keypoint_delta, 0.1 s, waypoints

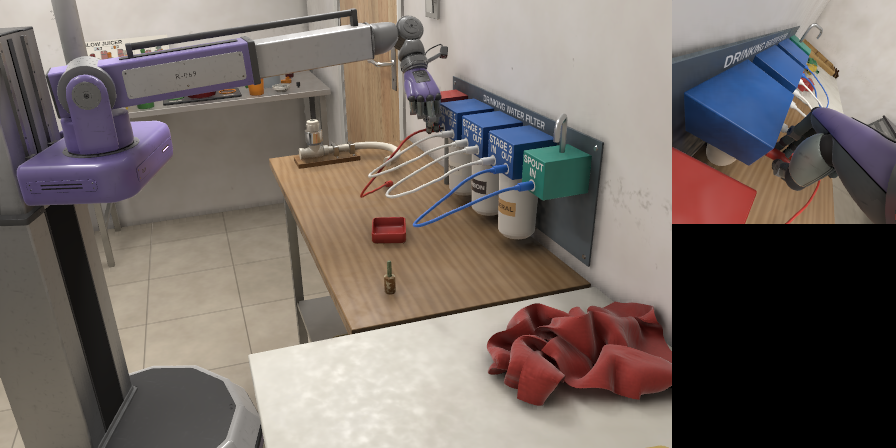R 198 421 1459, 4 100 1, 18 1 -98, 9, tips 14 36 121, 24 61 123, 6 59 123, -8 28 65, -17 31 56. Base. Camera 1415, -3 41 91, 100 6 0

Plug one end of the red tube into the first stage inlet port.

R500500500501500491498500509t503520492i498489497m499488495r500501498l501500502 B500500501
